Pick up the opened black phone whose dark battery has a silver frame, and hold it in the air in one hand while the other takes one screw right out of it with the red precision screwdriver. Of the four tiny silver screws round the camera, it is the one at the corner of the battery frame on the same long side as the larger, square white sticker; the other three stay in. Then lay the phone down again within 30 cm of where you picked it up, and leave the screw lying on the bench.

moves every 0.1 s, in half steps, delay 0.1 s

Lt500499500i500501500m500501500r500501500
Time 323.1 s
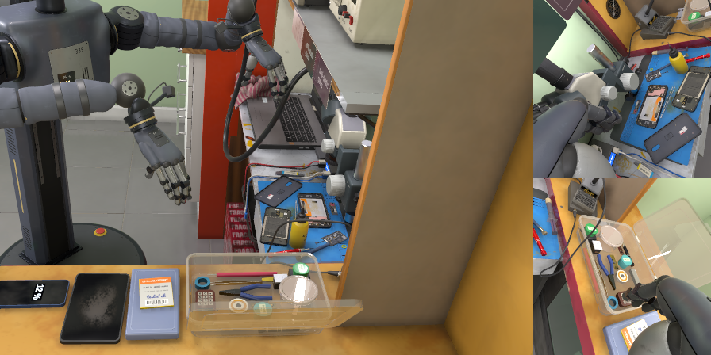C532 R464676513500600500579500438096t515488623i521606624m504606625r487607622l472604602e369634499 L514660614500600500421500562096t515512623i521394624m504394625r487393622l472396602e487655696

L500504492500498500500t500496501i500505501m500505500r500505500l500503502
L503512480500494500500i500506501
L506526458500488500500t500495501m500505500r500505500l500503502
L510538436500484500500t500494501m500500501r500503500l500503501
L512548419500480500500t500489502i500504501m500501500
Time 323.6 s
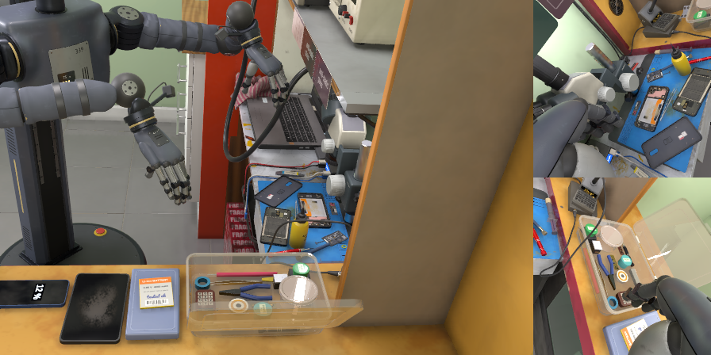C532 R464676513500600500579500438096t515488623i521606624m504606625r487607622l472604602e369634499 L515664607500600500417500556092t515507624i521401625m504399625r488399622l472399604e488656692

L514554411500476500500t499500500i500501500m500502500
L513558406500474498500t500502500i500499500
L513558406500474498500t500505499m500501500
L513556406500476500500i500499500
L513556406500476500500
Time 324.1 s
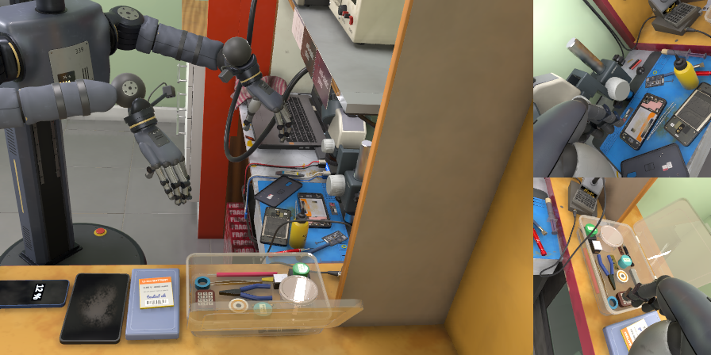C532 R464676513500600500579500438096t515488623i521606624m504606625r487607622l472604602e369634499 L519679583500600501407499537090t515505625i521400625m504401625r488400622l472401605e491663668

L513556406499474498500
L513556406499474498500
L514558411499478498500
L518558420500482500500e473502417
L520558435500486500500e474500432
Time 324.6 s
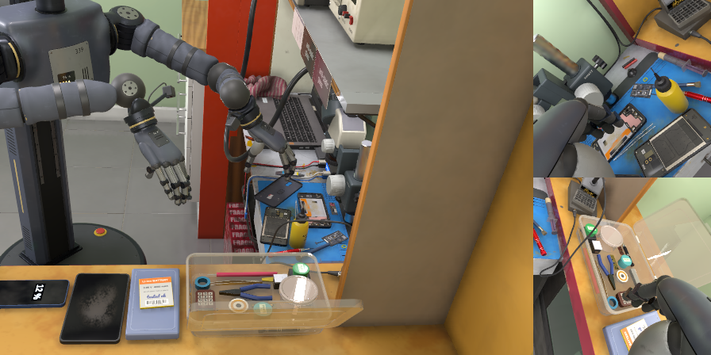C532 R464676512500600500579500438096t515488623i521606624m504606625r487607622l472604602e369634499 L522694558500600500401500515090t515506624i521401626m504401625r488400622l472401604e487667641

L521554450
L519544466499498498500
L516530479
L509516490
L503506497
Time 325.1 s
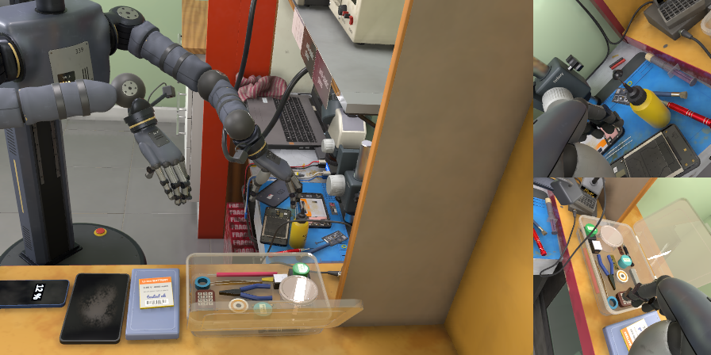C532 R464676513500600500579500438096t515488623i521606624m504606625r487607622l472604602e369634499 L527706547500600501401500510090t515506624i521401626m504401625r488400622l472401604e481667628

hold
hold
L500500500
L500504500t500495500i500504500m500505500r500505500l500504502
L502510500
L506520500t500495500i500504500
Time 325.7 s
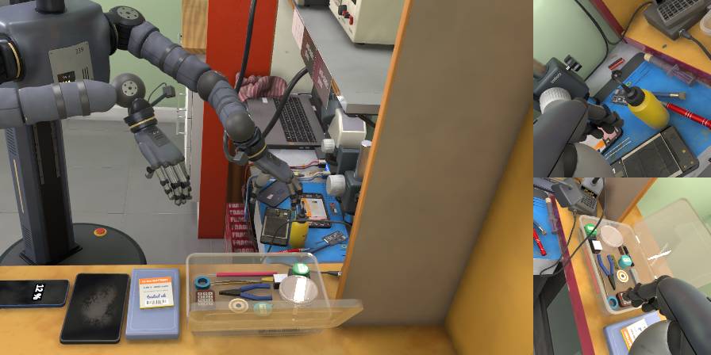C532 R464676513500600500579500438096t515488623i521606624m504606625r487607622l472604602e369634499 L527707547500600500401500511089t515505624i521402626m504401625r488401622l472401605e481668627

L511534499t500497500i500501500m500501500r500502500
L513542499t500489501i500505501m500503500
L513546499t500498500i500501500m500501500
L510544500500502500500t500502500
L508538500
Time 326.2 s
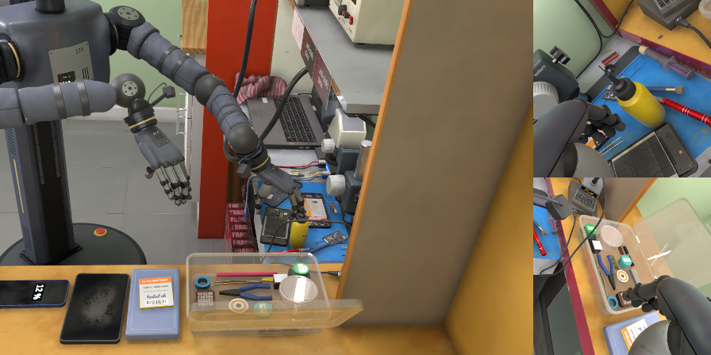C532 R464676513500600500579500438096t515488623i521606624m504606625r487607622l472604602e369634499 L530716547500600500401500511072t515495625i521408626m504407625r488406622l472405606e479671626

L504532501
L500526500
L500520500
L500514500
L500508500
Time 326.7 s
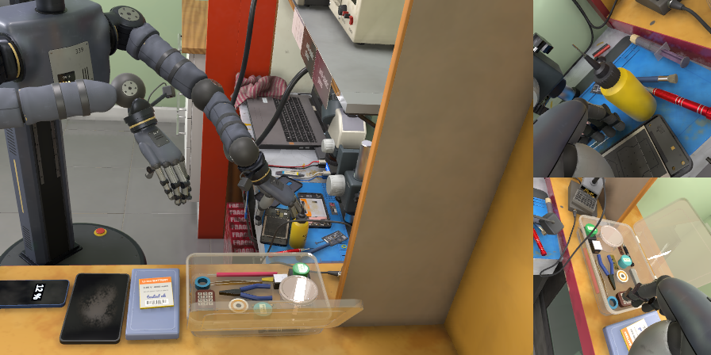C532 R464676513500600500579500438096t515488623i521606624m504606625r487607622l472604602e369634499 L531724547500600500401500511079t515500625i521406626m504406625r488406622l472405606e477674625

L500504500
hold
hold
hold
Lt500497500i500504500m500505500r500505500l501513503
hold
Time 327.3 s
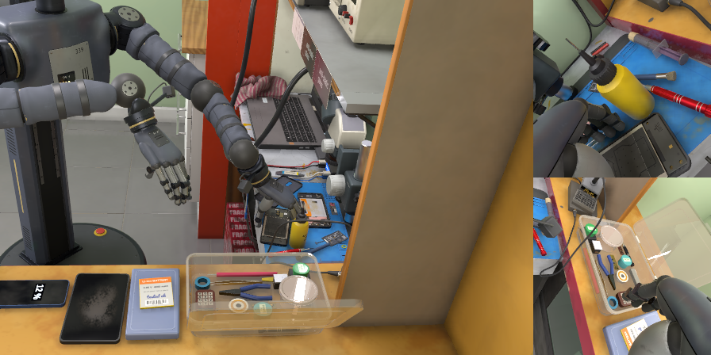C532 R464676513500600500579500438096t515488623i521606624m504606625r487607622l472604602e369634499 L531725547500600500401500511079t515500625i521407626m504406625r488406622l472405607e477674625

Lm500505500r500505500
Lt500497500i500504500m500505500r500505500l500506500
Lt500497500m500505500r500505500l500504500
Li500503500m500505500r500505500l500504500
Lt500502500i500504500m500499500r500505500l500505500
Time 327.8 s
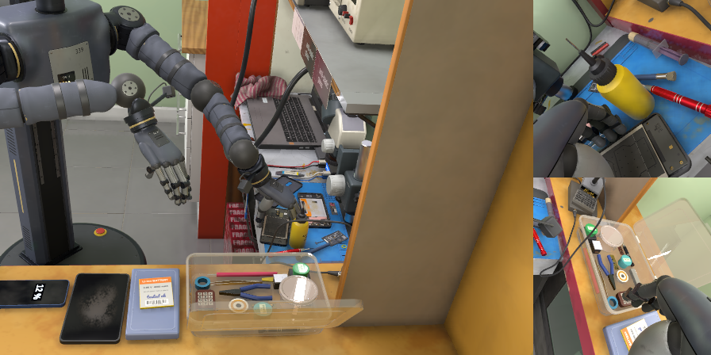C532 R464676513500600500579500438096t515488623i521606624m504606625r487607622l472604602e369634499 L531725547500600500401500511068t515496625i521413626m504413626r488414622l473420609e477674625

Lr500505500
Li500504500r500505500l500504500
Lt500492500i500502500m500503500r500501500l500492500
hold
hold
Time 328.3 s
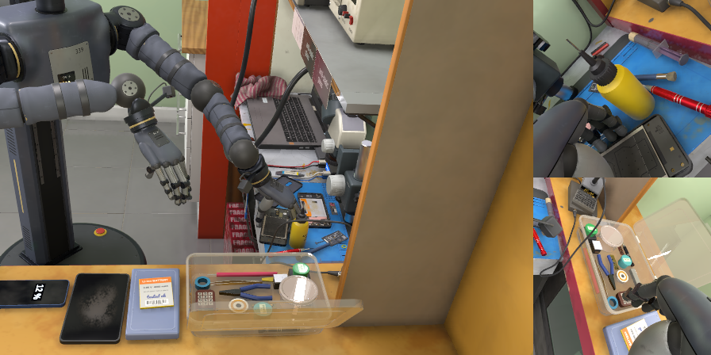C532 R464676513500600500579500438096t515488623i521606624m504606625r487607622l472604602e369634499 L531725547500600500401500511067t515496625i521415626m504414626r488420622l473421610e477674625

Li500504500m500503499r500501500l500499500
R500500500 Lt501494500i500505500m500504499l500502500
Lt500493500i500504500r500502500
Li500504500m500503500l500502500
Lt500493500i500504500m500504500r500503500l500502500
Lt501492499i500506499m500505500r500503500l500503500
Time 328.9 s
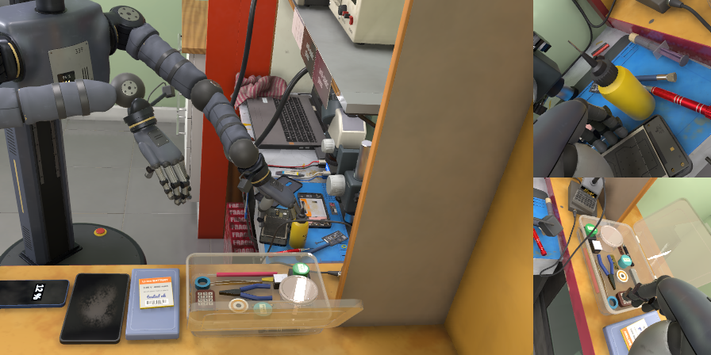C532 R464676513500600500579500438096t515488623i521606624m504606625r487607622l472604602e369634499 L531725547500600500401500511057t515490625i521418626m504418625r488421622l473419609e477674625

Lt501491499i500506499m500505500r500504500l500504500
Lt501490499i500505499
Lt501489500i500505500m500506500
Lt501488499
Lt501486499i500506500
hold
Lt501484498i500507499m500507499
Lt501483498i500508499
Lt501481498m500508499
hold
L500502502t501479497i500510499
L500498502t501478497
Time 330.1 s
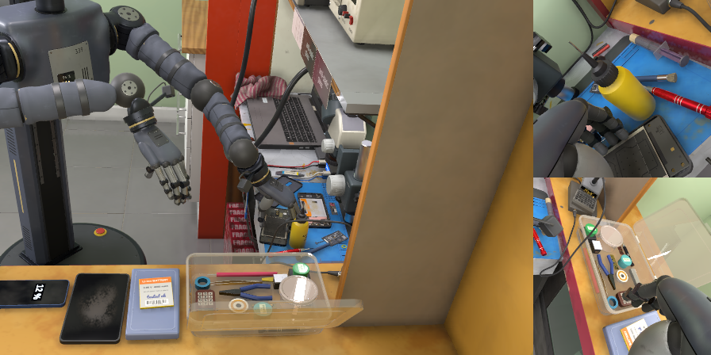C532 R464676513500600500579500438096t515488623i521606624m504606625r487607622l472604602e369634499 L531725547501600500401501511054t515489625i521421625m504419626r488425622l473423609e477674625

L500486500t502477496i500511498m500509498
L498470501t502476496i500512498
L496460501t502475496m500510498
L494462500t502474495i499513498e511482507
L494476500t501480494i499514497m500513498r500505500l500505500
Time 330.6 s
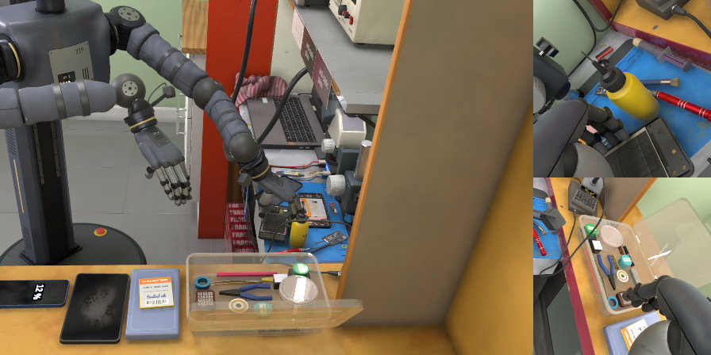C532 R464676513500600500579500438096t515488623i521606624m504606625r487607622l472604602e369634499 L531720547500600500401500511033t516474623i521428624m504424625r488425622l473423609e478673626

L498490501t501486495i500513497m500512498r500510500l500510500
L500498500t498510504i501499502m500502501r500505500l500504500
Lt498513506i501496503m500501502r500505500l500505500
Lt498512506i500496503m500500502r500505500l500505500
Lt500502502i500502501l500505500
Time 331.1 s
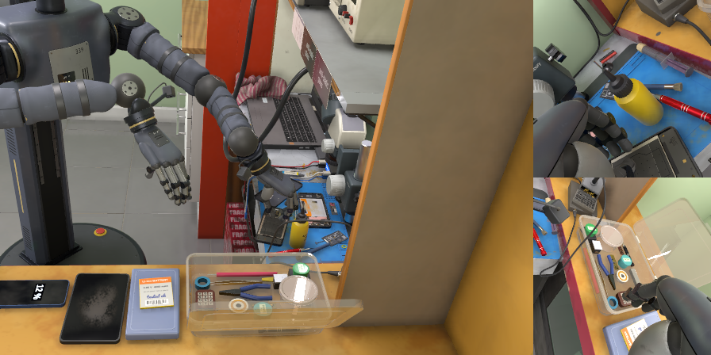C532 R464676513500600500579500438096t515488623i521606624m504606625r487607622l472604602e369634499 L530716547500600500401500511015t515465622i521437624m504434624r488432622l472430609e479671627

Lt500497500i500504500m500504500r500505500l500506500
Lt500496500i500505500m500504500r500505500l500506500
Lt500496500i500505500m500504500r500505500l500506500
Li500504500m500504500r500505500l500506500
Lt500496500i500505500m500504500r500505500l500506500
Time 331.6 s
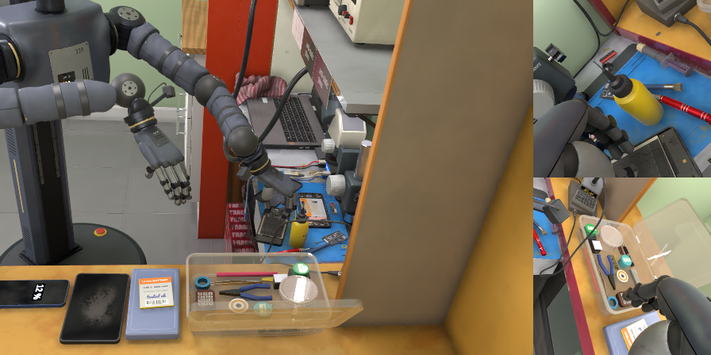C532 R464676513500600500579500438096t515488623i521606624m504606625r487607622l472604602e369634499 L530716547500600500401500511010t515465624i521441625m504439625r488441622l472439609e479671627

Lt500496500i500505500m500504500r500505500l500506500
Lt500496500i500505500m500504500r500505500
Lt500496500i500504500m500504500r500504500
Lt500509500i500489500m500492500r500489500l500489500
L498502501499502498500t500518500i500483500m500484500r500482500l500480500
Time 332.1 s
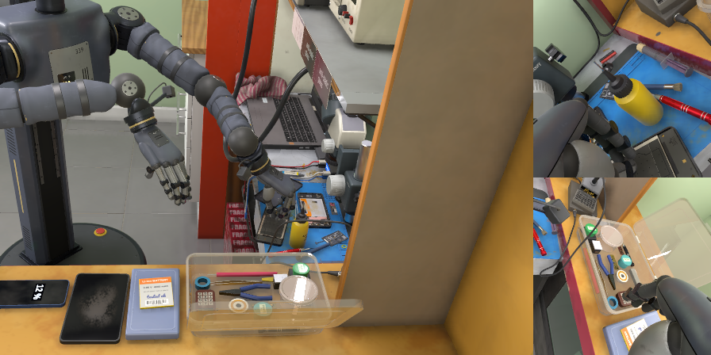C532 R464676513500600500579500438096t515488623i521606624m504606625r487607622l472604602e369634499 L530716547500600500401500511000t515460624i521448626m504445625r488448622l472447610e479671627

L498504501499504496500t500526500i500476500m500475500r500472500l500477500
L498506501499504496500t500528500i500476500m500474500r500473500l500474500
L498506501499504496500t500526500i500473500m500480501r500479501l500477498
L498506501499506496500m500483500r500485500l501485497
L496504499499506496500r500490499l501491497
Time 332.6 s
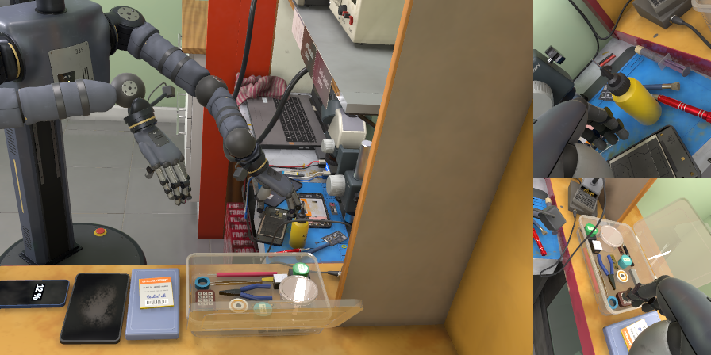C532 R464676513500600500579500438096t515488623i521606624m504606625r487607622l472604602e369634499 L530718547503600500401503514062t515492625i521417626m504415625r488414622l471413610e480673629

L496504499499504496500
L498504501499504496500
L498504501499504496500
L498504501499504496500
hold
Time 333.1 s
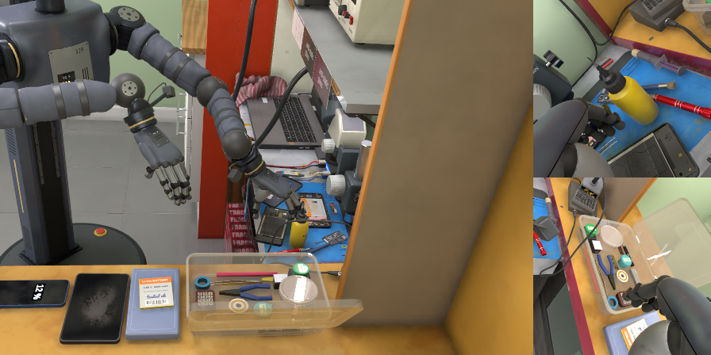C532 R464676513500600500579500438096t515488623i521606624m504606625r487607622l472604602e369634499 L529719547508600499402508519081t515501625i521405626m504405625r488404621l473405607e480674631

hold
hold
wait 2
L500506500
L500516500
L500524500
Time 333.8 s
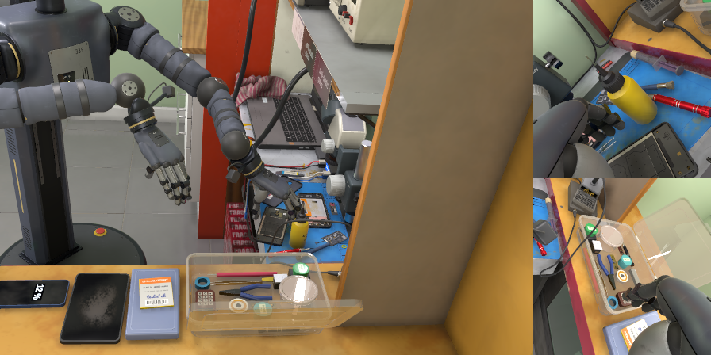C532 R464676513500600500579500438096t515488623i521606624m504606625r487607622l472604602e369634499 L529719547509600498402509520081t515501625i521405626m504405625r488404621l473405607e480675632

L498526500
L498524500
L500520500
L500514502
L500508502
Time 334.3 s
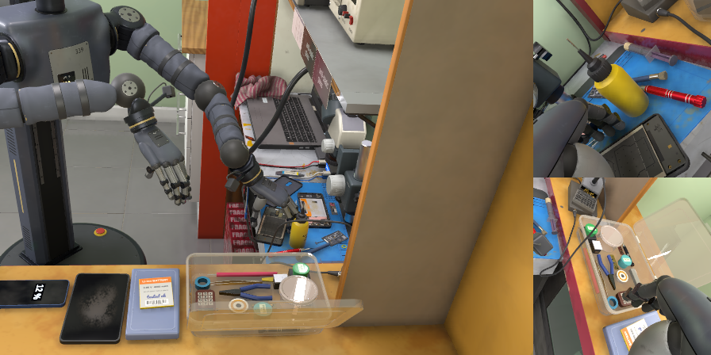C532 R464676513500600500579500438096t515488623i521606624m504606625r487607622l472604602e369634499 L529726547508600498402509520081t515501625i521405626m504405625r488404621l473405607e479677631

hold
hold
hold
L500502500
L500504500
L500504500
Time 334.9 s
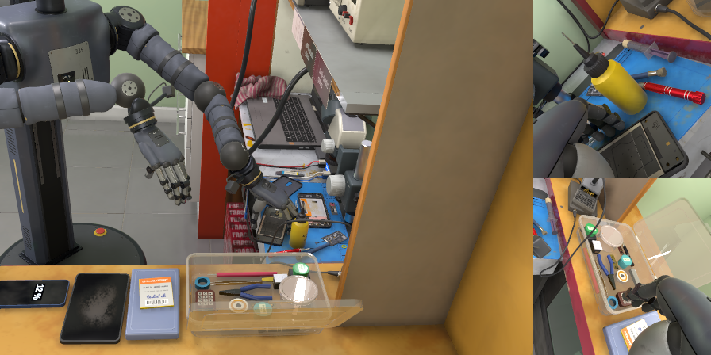C532 R464676513500600500579500438096t515488623i521606624m504606625r487607622l472604602e369634499 L529727547509600498402509520081t515501625i521405626m504405625r488404621l473405607e478678631

hold
hold
Lt500496500i500503500m500505500r500505500l500505502
hold
Lt500496500i500503500r500505500l500505502
Lt500496500i500503500m500505501r500505500l500505501
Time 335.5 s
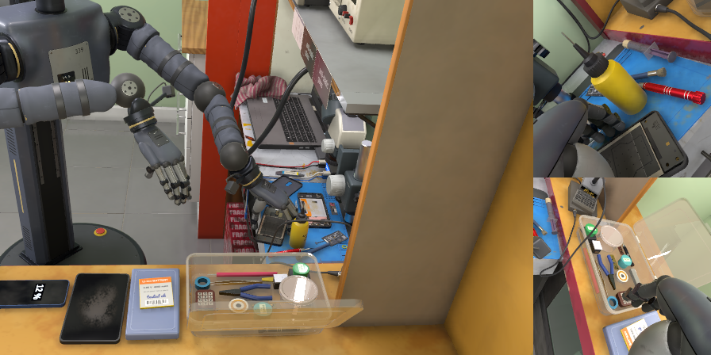C532 R464676513500600500579500438096t515488623i521606624m504606625r487607622l472604602e369634499 L529727547509600498402509520077t515499625i521408626m504406625r488408621l473409609e478678631

Lt500496500i500503500r500505500
Li500503500m500501501r500505500l500503500
Lt500502500i500503500r500505500l500503499
Lt500495500i500501500m500502500r500501500l500497500
Lt500481499i500508500m500505499
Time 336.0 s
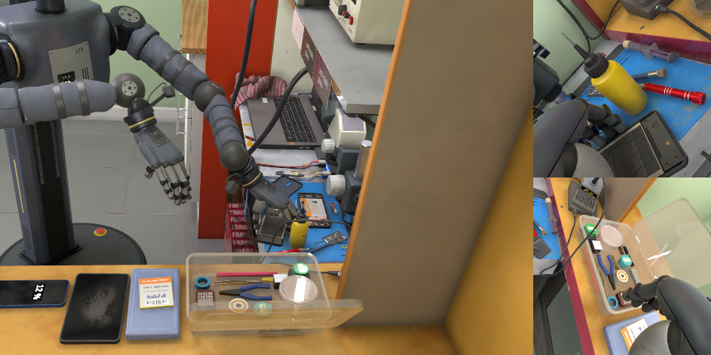C532 R464676513500600500579500438096t515488623i521606624m504606625r487607622l472604602e369634499 L529727547509600498402510520073t515496625i521411626m504406626r488413621l473415609e478678631

Lt501467496i499514499m500509499
Lt502465495i499518499m500511499r500504500
Lt502465494i499523498m500511500r500508500l500501500
Li500525498m500511500l500503500
Ll500503500
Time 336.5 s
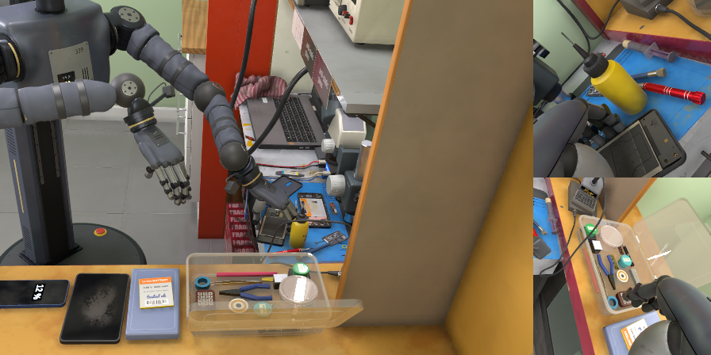C532 R464676513500600500579500438096t515488623i521606624m504606625r487607622l472604602e369634499 L529727547509600498402509520067t515491625i521410625m504409625r487412621l473412610e478678631

Ll499500499
hold
Lt502465493r500506500l499497498
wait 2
L498502500
L498496500
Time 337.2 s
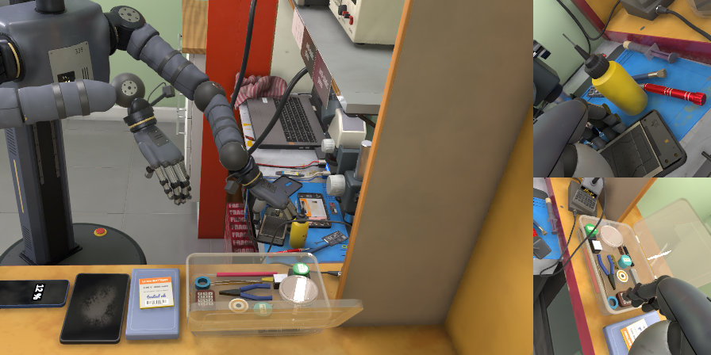C532 R464676513500600500579500438096t515488623i521606624m504606625r487607622l472604602e369634499 L529727547510600498402510520066t516491625i521411625m504410625r487416621l473419611e478678631

L498486500
L500480502t502464491i499523497m500514498r501505500l499498498
L498468501t503464491i499523497r500504500l499501498
L493462502
L491466502r500504500
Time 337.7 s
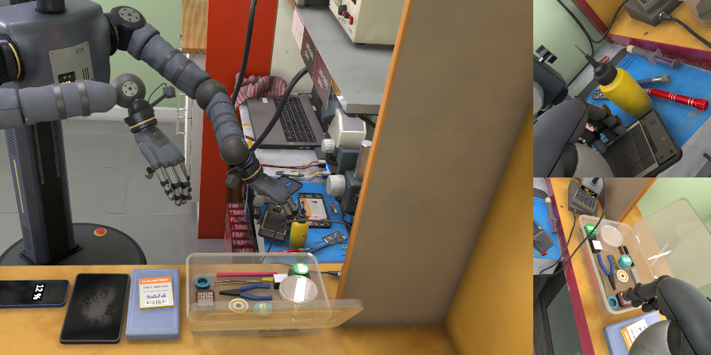C532 R464676512500600500579500438096t515488623i521606624m504606625r487607622l472604602e369634499 L528722547509600498402509520060t514487624i521414626m504411626r488423621l473419610e479677632

L496476501r500499500
L498488500
hold
hold
hold
R501502504507504498500t500508501i500492501m500492500r500492500l500494503 L498496501500502500500r500501500
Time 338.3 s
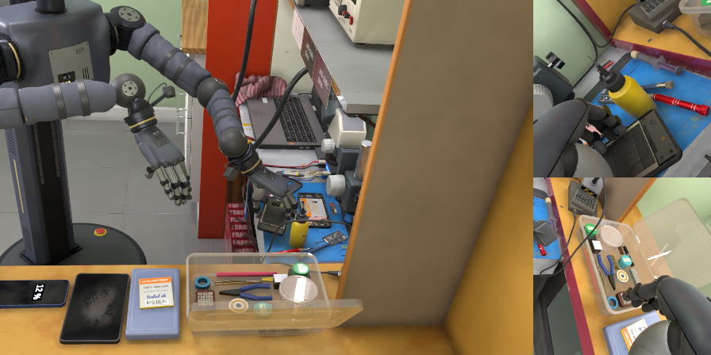C532 R464676513500600500579500438096t515488623i521606624m504606625r487607622l472604602e369634499 L527718547508600498402509520060t514487624i521414626m504411626r487423621l472420609e480675632

R504506509513512497500t500512501i500488501m500488500r500488500l500491505 L496494501500506500500
R506510516524520494500t500512501i500487501m500488500r500488500 L493490502500512498500e510494517
R509514523533526492500t500512500i500489500m500488500r500488500l501494503 L491486504500516498500
R508518525539532491500t500512500i500489500m500488500r500488500l501492503 L489482503500520498500t504465492r500499500
R510518527542534490500t500513500i500489500m500488500r500488500l501490502 L487482503499524498500
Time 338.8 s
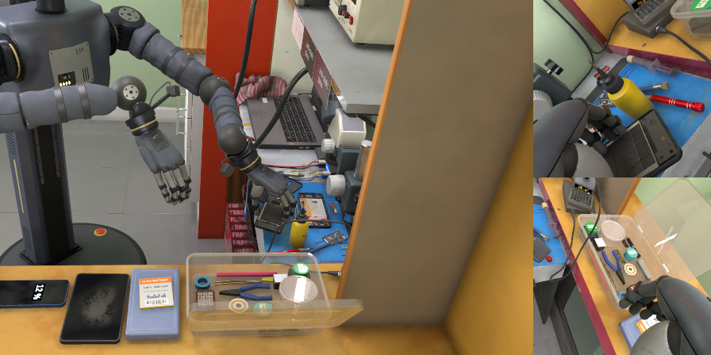C532 R466678516505598517570508429076t515501624i521591626m504593625r488593622l472595607e369637499 L526716548509600498404509528060t514487624i521414626m504411626r488423621l472420609e482675636

R509522529544534488500t500513500i500489500m500488500r500488500l500490501 L488482505499526498500
R509522529544532488500t500511500i500489500m500488500r500488500l500488500 L492484508500526498500
R509520529542532490500t500510500i500488500m500488500r500488500l500488500 L494486509500526498500t504465491r500501500
R509522529542534490500t500509500i500494500m500490500r500493500l500487500 L497490512498526500500
R511522532542534490500t500504500i500494500m500495500r500495500l500495500 L500492515498526500500
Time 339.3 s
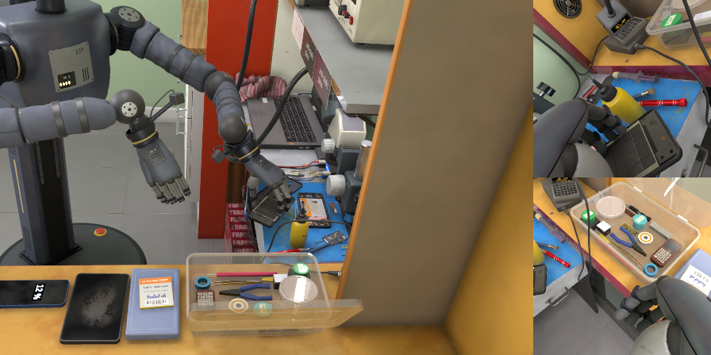C532 R469683525525583549547534419039t515519624i521574626m504574625r488574622l473578609e368645498 L523712549510599495414512549060t515487624i521414626m504411626r488423621l472420609e485674644

R511524532542534490500t500503500m500497500r500497500l500496500 L502492515500526498500
R517526529542534490500 L503492513500526498500r500499500
R524530527544534488500t501510498i500494499m500496499 L503494513499526498500
R535534525544532488500t500503499i500498499m500499499 L504494516499526498500e508490533
R543538525542532490500t500501500i500501500m499500500 L504492516500526498500e509486529
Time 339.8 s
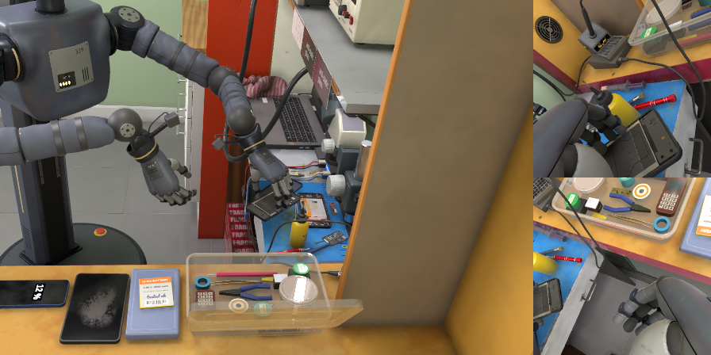C532 R475689534551556565527562426026t515526624i521567626m504567625r488568622l473570609e367656499 L524710552510599492429513569060t515487624i521413625m504411626r488423621l472420609e487674653

R547538526542534490500i500503501m500501501 L505492514500526498500r500501500e508488527
R547538526542534490500t500498501 L503494513499526498500
R545540526542534490500 L503492513499524498500
R547540526542534488500 L502492515500524498500
R547538526542534488500 L504492516500526498500r500499500
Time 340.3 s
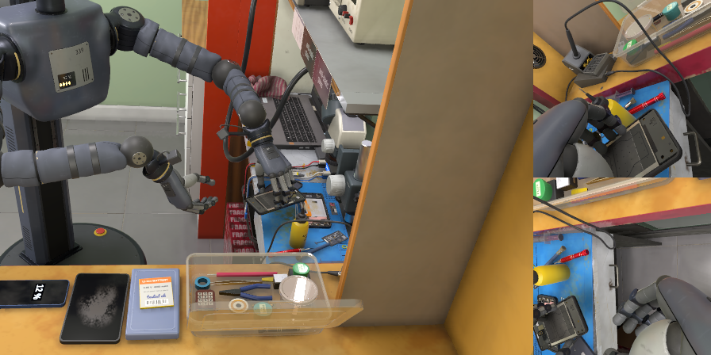C532 R489698541575524562514585450026t515527624i521568626m504567626r488568622l473570609e372670504 L525709556510599489448515584060t515487624i521413625m504411626r488423621l472420609e489671660

R547538528542534490500 L505492514498526500500
R547536528541534492500 L503492511498522500500
R543534527537530491500 L501494511500518498500
R533526518529522493500 L500494506500514498500r500501500
R520516511520516495500 L501496504500508500500
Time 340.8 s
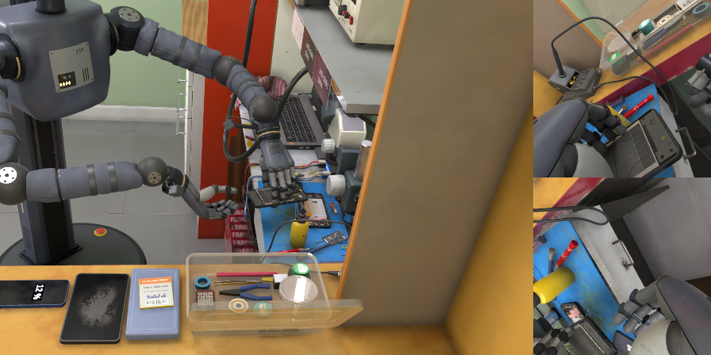C532 R502707547592496540512597481026t515527624i521568626m504567626r488568622l473570609e378687516 L526707559509599487467515593060t515487624i521413625m504411626r488423621l472420609e490670664

R509506504 L500496502500504500500
R501502502 L500498502
Lr500499500
hold
Rt500501500i500498500m500499500r500497500l500497500
R507500504t500506499i500495499m500498499
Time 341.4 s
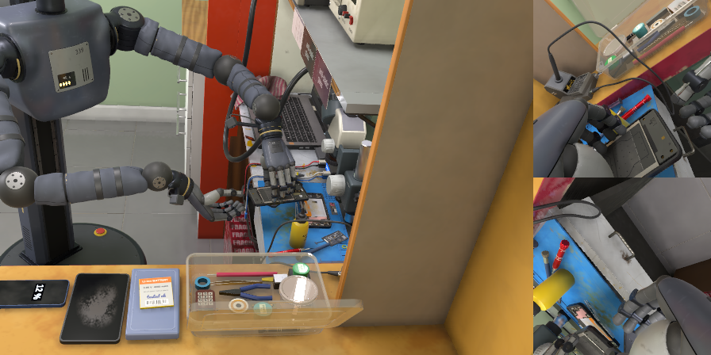C532 R505709548594491532513598489026t515527624i521568626m504567626r488568622l473570609e379691520 L526707560508599486471515595060t515487624i521413625m504411626r488423621l472420609e490670664

R519500507t500503500i500497500m500497500l500497500 Lr500501500
R534498513502500500500t500506499i500496499m500498499
R544498515t500499500i500499500m500501500
R547498518502498500500i500501500m500499500
R546498515i500501500m500500501 Lr500499500
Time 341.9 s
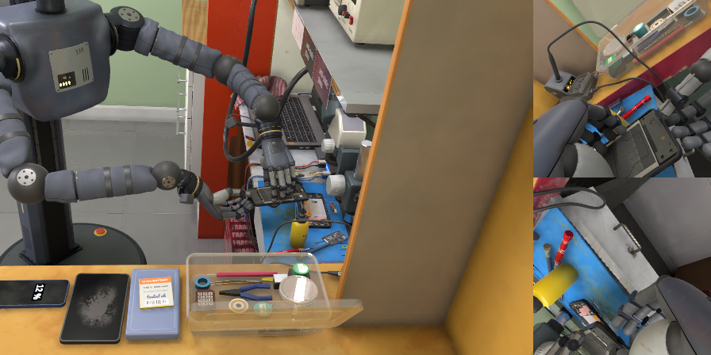C532 R510709550594490533513599490017t515531624i521563625m504564625r488565622l473567609e386690523 L526707560508599486471515595060t515487624i521413625m504411626r488423621l472420609e490670664

R540498514502500500500i500501500m500499500
R532500512
R529500509
R527500509 Lr500501500
R521498507
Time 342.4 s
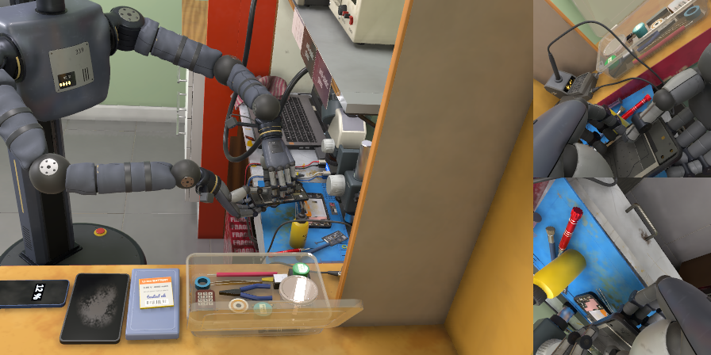C532 R522709554594490533513599491020t515529624i521564625m504564625r488565622l473567609e395686530 L526707560508599486471515595060t515487624i521413625m504411626r487423621l472420609e490670664

R515498506
hold
Lr500499500
hold
hold
Rt500503500i500496500m500496500r500496500l500496500
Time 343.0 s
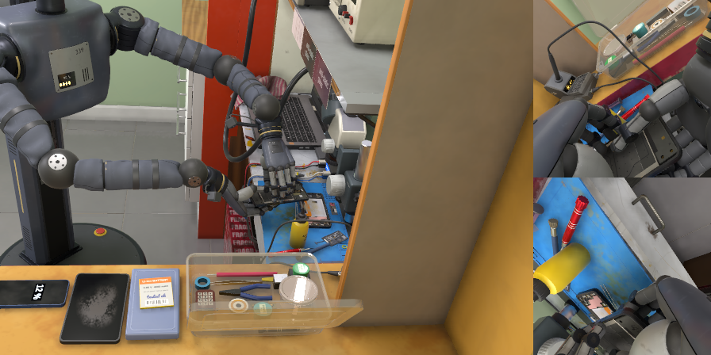C532 R526709555594490533513599491020t515529624i521564625m504564625r488565622l473567609e399685533 L526707560508599486471515595060t515487624i521413625m504411626r488423621l472420609e490670664

Rt500504500i500495500m500495500r500495500l500495500 Lr500501500
Ri500495500r500495500l500495500
Rt500503500i500495500m500495500r500495500l500495500
Rt500503500i500495500m500495500r500495500l500495500
Rt500503500i500495500m500495500r500495500l500495500 Lr500499500
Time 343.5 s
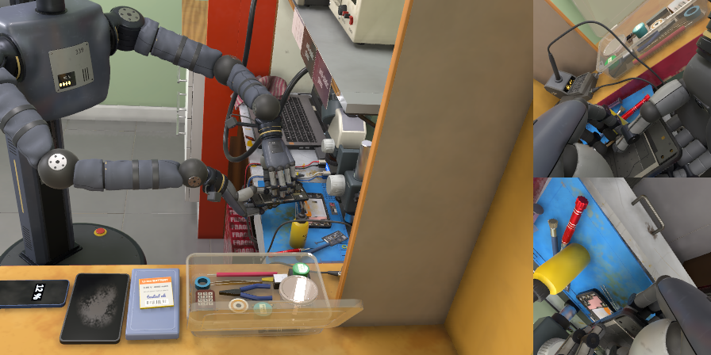C532 R526709555594491533513599491010t515534624i521559626m504558625r488559622l472560609e399685533 L526707560508599486471515595060t515487624i521413625m504411626r488423621l472420609e490670664

Rt500503500i500500499m500495500r500495500l500495500
Rt500504500i500501499m500495500r500495500l500495500
Rt499500500i500497499m500500499r500494500l500495500
Rt501512496i499490498m500497498 Lr500501500
Rt503524490i499484495m501493496
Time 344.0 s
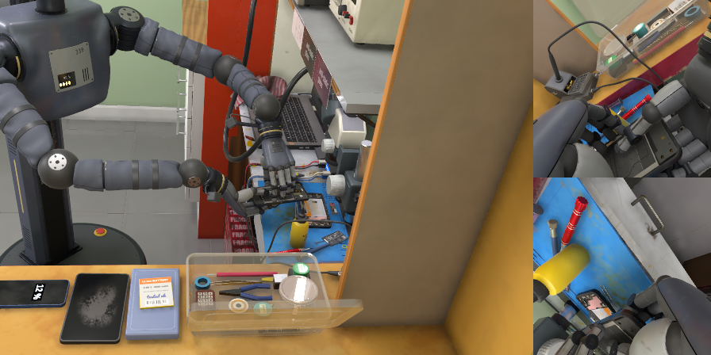C532 R526709555594491533513599491005t515536624i521557625m504555626r487551622l472553609e399685533 L526707560508599486471515594060t515487624i521413625m504411626r487423621l472420609e490670664

Rt504532484i499481492m501491495r501495497
Rt504530485r501494497
Rt503531485i497481492m500491496l500498500 Lt503465491i500523497m501514498r500499500
Rr501496498 L498502501500500500500
Rt499532484i492481491m500494497 L498502501
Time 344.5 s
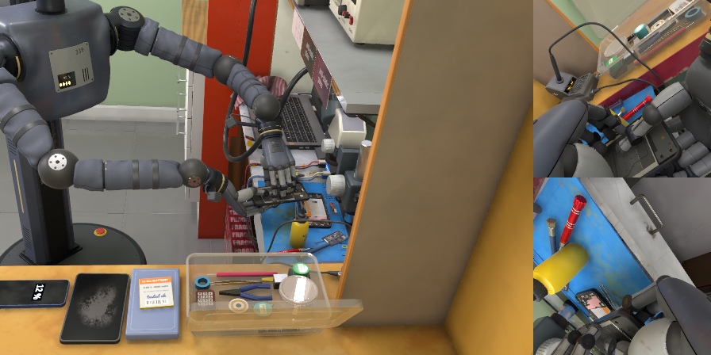C532 R526709556594491533513599491001t519537624i527554626m505552624r487549621l472551609e399685533 L526707560509599486471516594060t514486624i521413625m504410626r488423621l472420609e490670664

Ri493481491m500493497
Lt503467492r500501500
Lt502477496i500516499m500510499r500497501l500496500
Lt501503501i500502500m500501499r500490501l500491499
Ri497479490m501498498r500501500 Lt500520501i500493500m500495499r500488501l501489499
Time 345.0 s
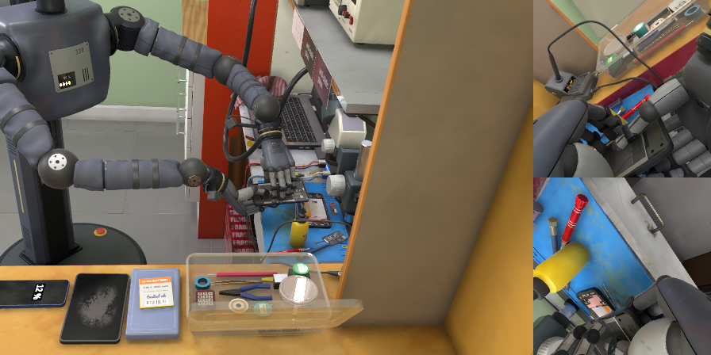C532 R526709556594490533513599492000t519537624i523555626m504549624r489546620l472550609e399685533 L526707560509599486471516594051t515478623i521414625m504411626r487421622l472417609e490670664

Lt500523501i500491500m500494500r500485499l500489498
Lt500522499i500491500m500495500r500491499
Rt499529485m500493497r500498499 Lt500509500i500497500m500498500
Lt500501500
L500500500
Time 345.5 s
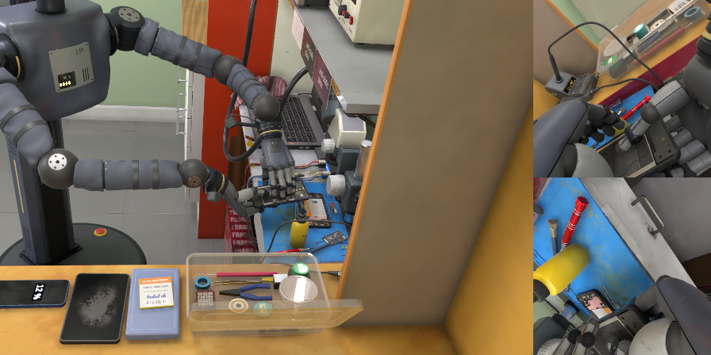C532 R526709555594491533513599491000t516539623i519556626m504552625r488549620l472550609e399685533 L526707560509599486471516594084t515504624i521405626m504405625r487406621l472405607e490670664

hold
hold
L500492500t500499500
Rt500529486r501497498 L500484500
L500472502
L500464506
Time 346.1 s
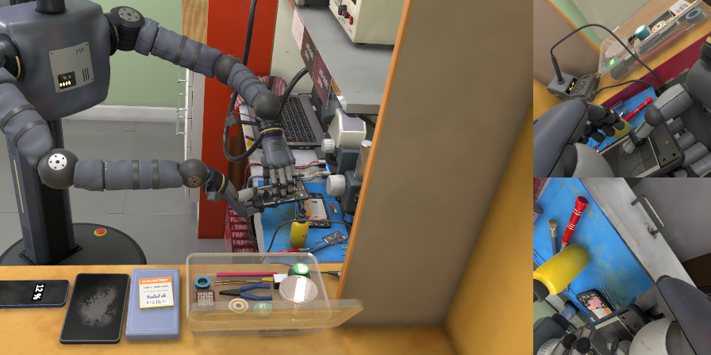C532 R526709555594491533513599491000t516539623i519556626m503552625r488548620l472550609e399685533 L526705560509599486471516594080t515501624i521405626m504405625r487406621l472405607e490669664

L505456512
L509454515
L507462514
Rt499529486m501494497r500498499 L504474509
L503486505
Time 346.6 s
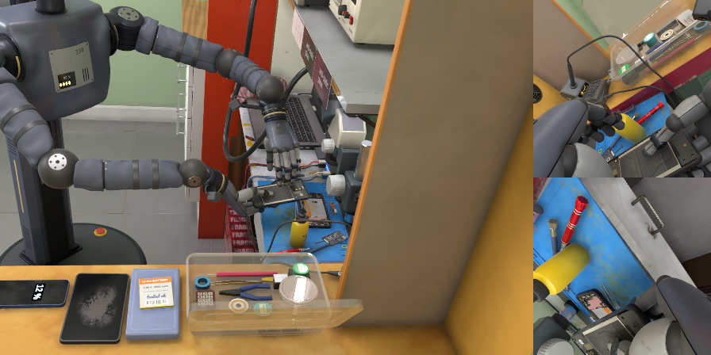C532 R526709556594491533513599491000t516539623i519556626m503552625r488548620l472550609e399685533 L528694563509599486471516594080t515501624i521405626m504405625r487406621l472405607e491665666

hold
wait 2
Lm500501500
Rt498528486i501478490m501494498 Lt500503500i499497500m500514497r500507500l500501500
Lt500507500i496493500m501539482r501532491l502519504
Lt500510499i495490498m501546463r502551468l506547492
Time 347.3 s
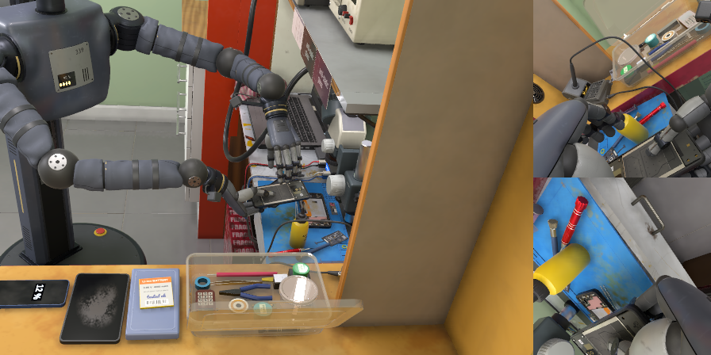C532 R526709555594491533513599491000t516539623i519556626m504552625r488549620l472550609e399685533 L528693563509599486471516594080t515501624i521405626m504408625r487407621l472405607e491664666

Lt500509498i495492498m502534457r502544451l507553465
Lm501515470r502522457l503534450
Lr501505475
Lt500501500m500502493l500499484
Lr500501497l501500498
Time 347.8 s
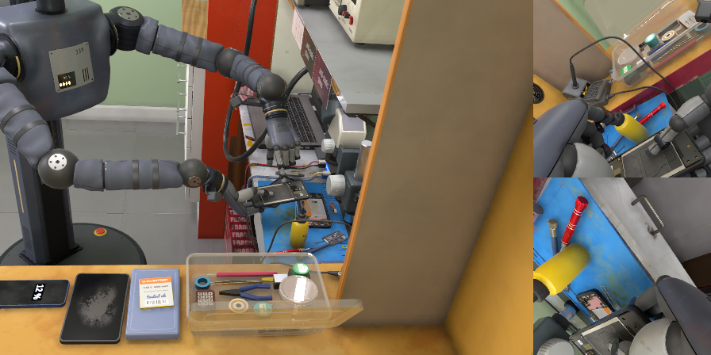C532 R526709555594491533513599491001t515539623i519556626m504553625r488549620l472550609e399685533 L528693563508599486471516594072t515512623i515394623m506456579r490459570l478462566e491664666

Lt500491502i500503501m500500496r500500498l501500497
R492498498 L500498500t500484501i500512502
R481498495e484500482 L500496500t500488501
R464496489 L498494500t500490498i500513499
R451494484t497528487r501496498 L498492500t500491493i500511492
